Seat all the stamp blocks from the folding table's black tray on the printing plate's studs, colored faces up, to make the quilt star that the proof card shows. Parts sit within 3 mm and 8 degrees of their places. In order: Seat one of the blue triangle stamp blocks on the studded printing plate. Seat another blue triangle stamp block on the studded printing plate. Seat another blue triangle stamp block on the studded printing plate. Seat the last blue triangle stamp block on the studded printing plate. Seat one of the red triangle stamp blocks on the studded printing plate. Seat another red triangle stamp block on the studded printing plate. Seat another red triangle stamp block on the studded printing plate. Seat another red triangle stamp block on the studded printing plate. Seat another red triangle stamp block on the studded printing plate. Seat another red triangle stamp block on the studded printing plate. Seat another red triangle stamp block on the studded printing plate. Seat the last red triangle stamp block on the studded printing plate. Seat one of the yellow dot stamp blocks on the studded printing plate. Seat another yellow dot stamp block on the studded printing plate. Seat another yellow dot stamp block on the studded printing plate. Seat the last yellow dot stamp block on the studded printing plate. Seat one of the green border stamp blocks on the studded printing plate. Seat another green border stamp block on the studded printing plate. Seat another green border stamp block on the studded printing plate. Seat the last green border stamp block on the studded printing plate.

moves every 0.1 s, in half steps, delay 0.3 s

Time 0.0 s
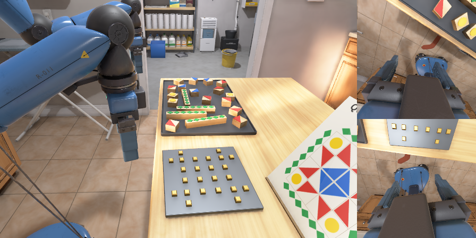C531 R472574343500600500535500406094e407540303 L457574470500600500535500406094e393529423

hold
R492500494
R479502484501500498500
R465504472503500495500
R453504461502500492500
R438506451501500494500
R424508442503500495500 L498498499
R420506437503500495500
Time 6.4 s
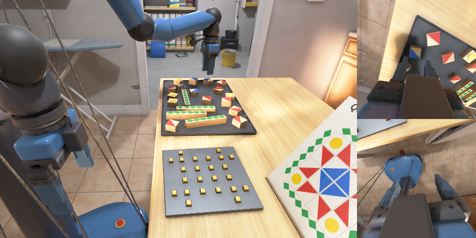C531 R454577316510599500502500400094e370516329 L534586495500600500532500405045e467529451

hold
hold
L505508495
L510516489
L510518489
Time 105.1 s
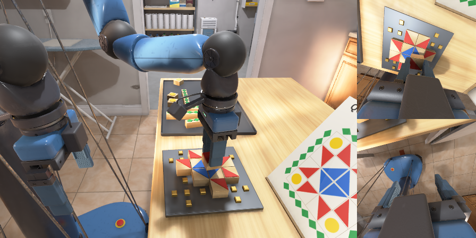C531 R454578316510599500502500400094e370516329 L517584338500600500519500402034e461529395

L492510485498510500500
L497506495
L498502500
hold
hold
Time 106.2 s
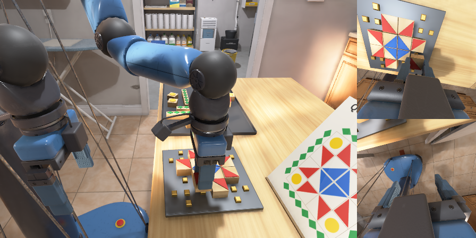C531 R454578316510599500502500400094e370516329 L514590331500600500509500400034e461528391

L500506502
L500506500502500500510
L500502500502500500508
hold
hold
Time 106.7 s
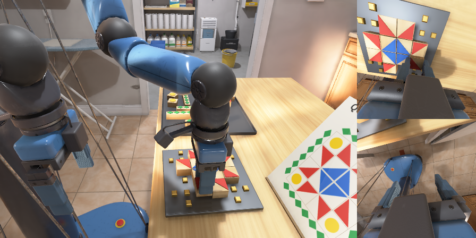C531 R454578316510599500502500400094e370516329 L514593332500600500509500400034e461528391

L500500500
hold
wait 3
L500486500
L501472504
L504464517500492500500
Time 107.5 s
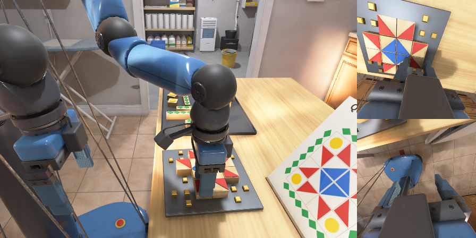C531 R454578316510599500502500400094e370516329 L514594332500600501509501400042e461528391

L509462534500482500503
L518470559500474500500
L526480581500470502500
L531492593500470502500
L532498600500470500500
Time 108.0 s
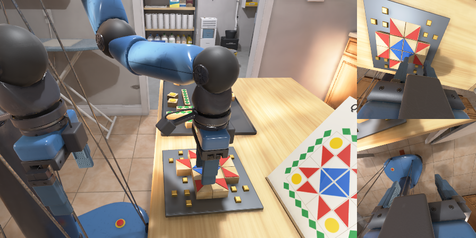C531 R454578316510599500502500400094e370516329 L515586335500600500516500401042e461529394

L531500604502470500500
L533500602502470500500
L533500602500470500500
L531500604500470498500
L533500604502470498500
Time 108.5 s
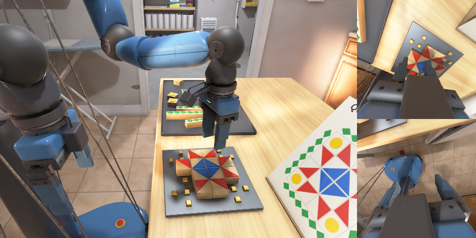C531 R454578316510599500502500400094e370516329 L524584364499600500546500411045e458535409

L533500602502470500500
L533500602502468500500
L531500602502468500500
L531500602500470500500
L533498602500470498500
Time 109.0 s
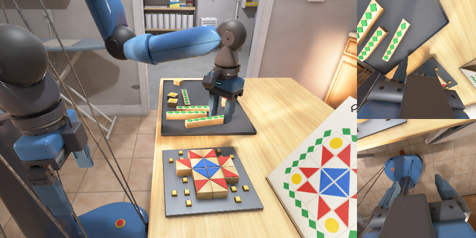C531 R454578316510599500502500400094e370516329 L533584392500600500570500428045e458536418

L533498604502470498500
L533502602502470500500
L531506593502470500500
L526510583502470500500
L521514564500470500500
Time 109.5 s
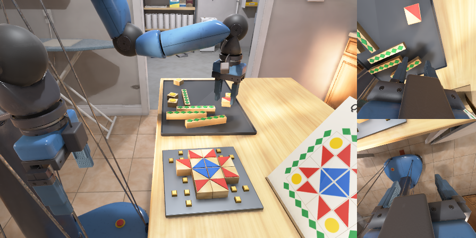C531 R454578316510599500502500400094e370516329 L542584421500600500588500452045e464535426

L515516547500470498500
L509514532502476498500
L505512519502482500500
L503506507500490500500
hold
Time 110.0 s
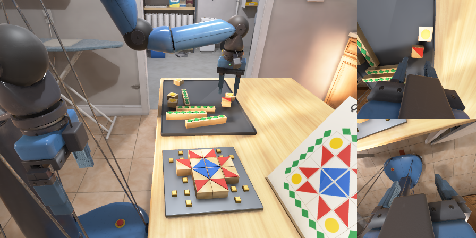C531 R455578316510599500502500400094e370516329 L548587439500600500598500479045e469532431

hold
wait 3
L498498498
hold
L500500500
hold
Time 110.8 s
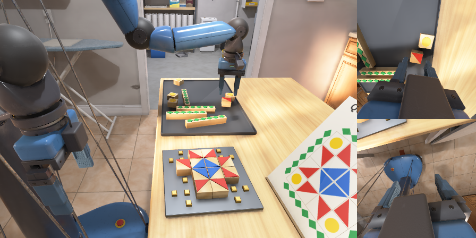C531 R454578316510599500502500400094e370516329 L549588441500600500599500485045e469532431

L500502500
L500512502
L500522502
L500528502
L500528500
L500520500
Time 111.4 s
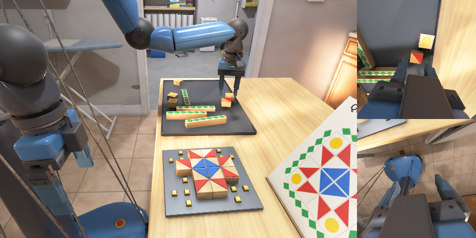C531 R454578316510599500502500400094e370516329 L548590441500600500599500485045e469532431

L500510500
hold
hold
L500500500500498500477
hold
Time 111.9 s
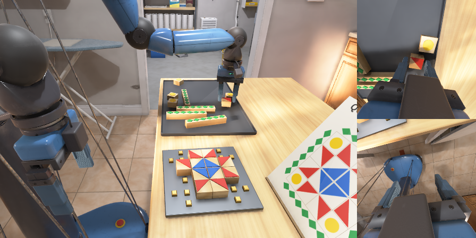C531 R454578316510599500502500400094e370516329 L548596441500600500599500485045e469532431

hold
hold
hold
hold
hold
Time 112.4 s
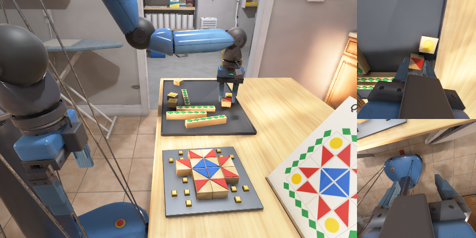C531 R454578316510599500502500400094e370516329 L548596441500600500599500485034e470532431

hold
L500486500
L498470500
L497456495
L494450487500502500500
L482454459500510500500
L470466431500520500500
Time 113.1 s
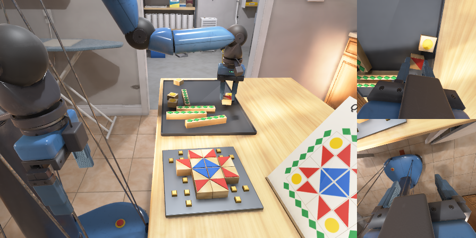C531 R454578316510599500502500400094e370516329 L548591441500600500599500485034e469532431

L462482414500528500500
L457494405500532502500
L456498401500534502500
L456500401500534500500
L456500401498534500500
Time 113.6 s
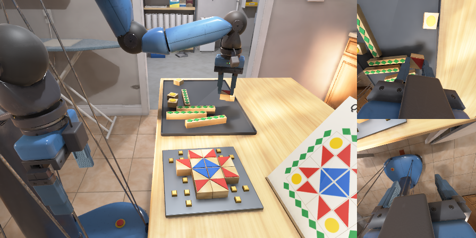C531 R454578316510599500502500400094e370516329 L541582425500600500595500469034e461536425

L456500401498534502500
L456500401500532502500
L456502400500532500500
L456500400498534500500
L456500401498534502500
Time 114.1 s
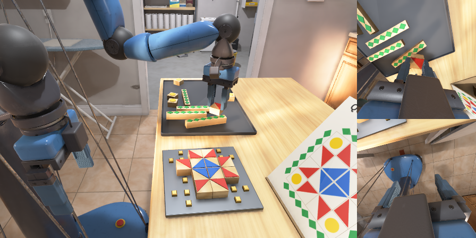C531 R454578316510599500502500400094e370516329 L529582397500600501580500440034e453538419

L456500401498534502500
L456500401500534500500
L456500401500534500500
L458502401498534500500
L461506409498532502500
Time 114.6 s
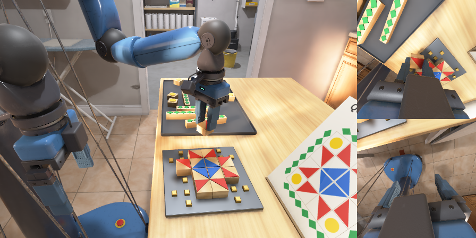C531 R454578316510599500502500400094e370516329 L518582372500600501559500420034e451538413

L465508420498532502500
L473512435498534500500
L479516452500532500500
L486514470500526500500
L494512483498520500500
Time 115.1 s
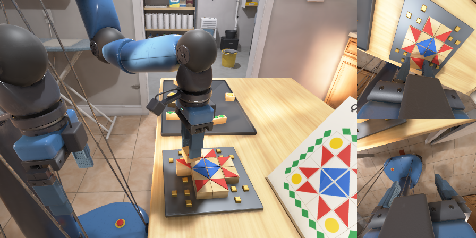C531 R454578316510599500502500400094e369516329 L506584345500600500528500404034e452535402

L497506493498512500500
hold
hold
hold
hold
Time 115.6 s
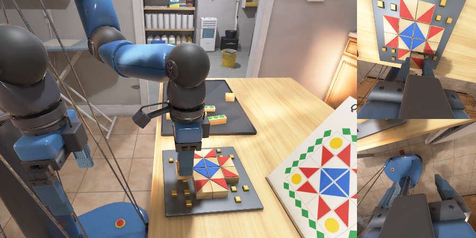C531 R454578316510599500502500400094e370516329 L504587339500600500509500400034e452534400

L502510500
L502518502
L503520505
L503520505
L502518502
L502512502
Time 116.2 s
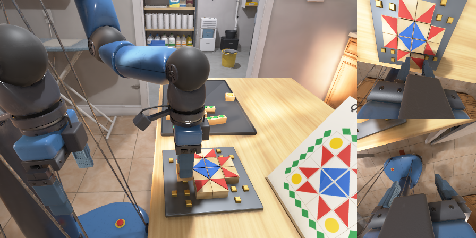C531 R454578316510599500502500400094e370516329 L504590339500600500509500400034e452534400

L500506500
L500504500502500500510
L500504500502500500508
hold
hold
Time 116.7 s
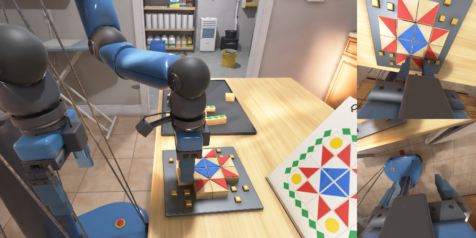C531 R454577316510599500502500400094e370516329 L504593340500600500509500400034e452534400

L500500502
hold
hold
hold
hold
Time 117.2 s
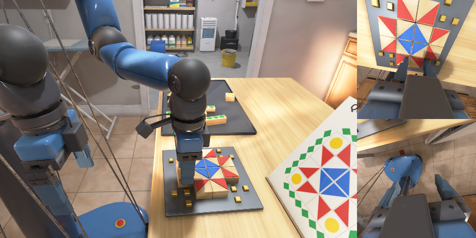C531 R454578316510599500502500400094e370516329 L505594340500600501509501400042e452534400

L500488500
L499474504500498500500
L500464516500492500500
L497460536500486500503
L495468560500482500500
L494480582500478500500
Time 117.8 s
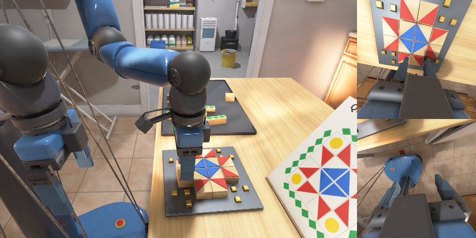C531 R454578316510599500502500400094e370516329 L505589341500600501512501401042e452535401

L492492598500476500500
L490498606500478502500
L490500606502478500500
L490500606502476500500
L490500606502476500500
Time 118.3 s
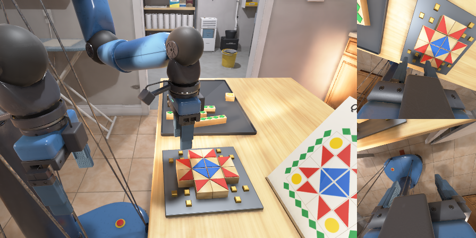C531 R454578316510599500502500400094e370516329 L503584364500600500531500405045e443540415

L492500606502478500500
L492502608500478500500
L490502608500476500500
L490500608502476500500
L492500608502478500500
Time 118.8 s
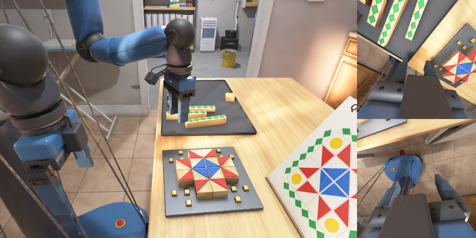C531 R454578316510599500502500400094e370516329 L500584393500600499551500414045e429541427

L492500606502478500500
L492500606502476498500
L492502608504476499500
L492504606504478501500
L494506598502478500500
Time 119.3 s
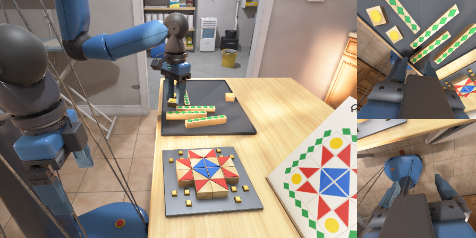C531 R454578316510599500502500400094e370516329 L497583423500600499569499428045e419541427

L495510588502476500500
L496516570502476500500
L496518552502478500500
L499516534502482500500
L499512520502486500500
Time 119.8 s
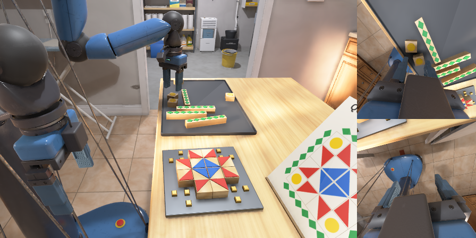C531 R454578316510599500502500400094e370516329 L495586448500600499584500445045e420541423

L501506508
hold
hold
L500500500
L500502500
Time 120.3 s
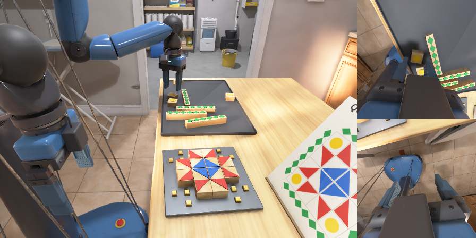C531 R454578316510599500502500400094e370516329 L495588453499600500589501454045e421541423

L500512500500498500500
L500522500500496498500
L500528500
L500528500
L500520500
L500510500
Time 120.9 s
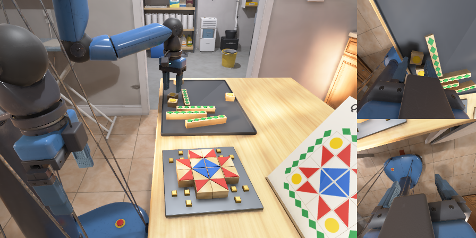C531 R454578316510599500502500400094e370516329 L495592453500600500589500455045e421541423

L500504500
hold
hold
L500500500500500500477
hold
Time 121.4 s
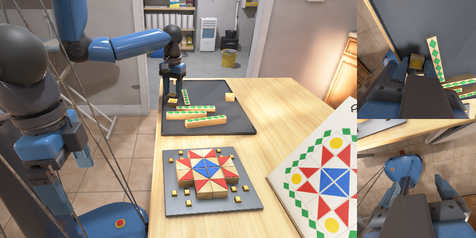C531 R454578316510599500502500400094e370516329 L495596453500600500589500455045e420541423

hold
hold
hold
hold
hold
hold
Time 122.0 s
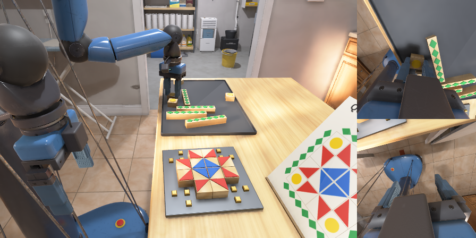C531 R454578316510599500502500400094e370516329 L495596453500600500589500455034e420541423

L500486500
L500472498
L501458496
L500450488500502500500
L502454460500508502500
L506464432500516502500
L507478412498524500500
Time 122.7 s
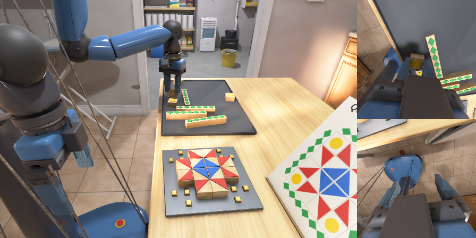C531 R454578316510599500502500400094e370516329 L495589452501600501589500455034e420541423

L507492400498528500500
L508500394498528500500
L508500394498528500500
L507500396498528500500
L507502396498528502500
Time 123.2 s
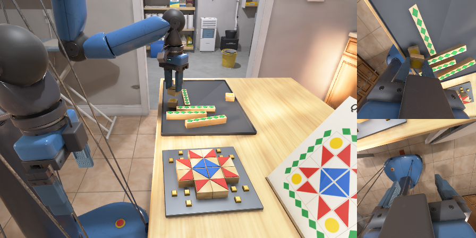C531 R454578316510599500502500400094e370516329 L497582430500600501579501439034e419541426

L508502394498530502500
L510500394498530500500
L510500394498528500500
L508500394498528500500
L508500394498528500500
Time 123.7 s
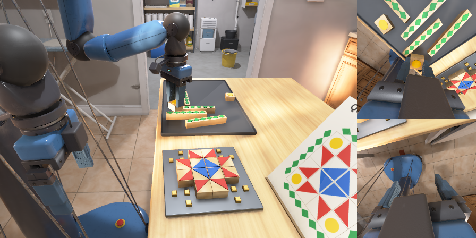C531 R454578316510599500502500400094e370516329 L498582405500600501562501421034e424541428

L509502396498528502500
L508506404498530502500
L506510416498530500500
L506514432500528500500
L504516448500528500500
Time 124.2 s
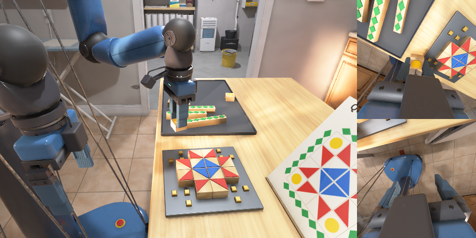C531 R454578316510599500502500400094e369516329 L501583373500600501536500407034e439540419

L503516468498524500500
L503512482498516500500
L501506492500508500500
hold
hold
